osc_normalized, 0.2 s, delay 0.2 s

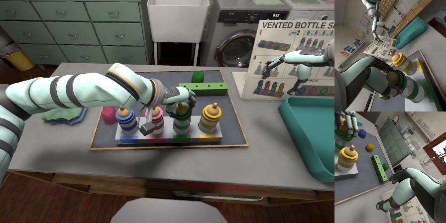R 469 -283 214, 0 0 -100, 82 57 0, 63, tips 12 2 104, 18 77 105, 3 77 105. L 407 -23 153, 15 -21 -97, -48 84 -26, 44, tips 13 -9 105, 18 -65 105, 4 -66 106. Base. Head 3 45. Camera 153 3 492, 59 4 -81, 6 -100 -1

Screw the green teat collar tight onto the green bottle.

[-0.001, 0.002, 0.001, 0.000, 0.000, 0.000, -0.55, 0.000, 0.000, 0.000, 0.000, 0.000, 0.000, 0.000, 0.000, 0.000, 0.008, -0.014, -0.010, 0.068, 0.034, 0.000, 0.28, 0.000, 0.000, 0.000, 0.000, 0.000, 0.000, 0.000, 0.000, 0.000, 0.000, 0.000, 0.000, 0.000, 0.000]
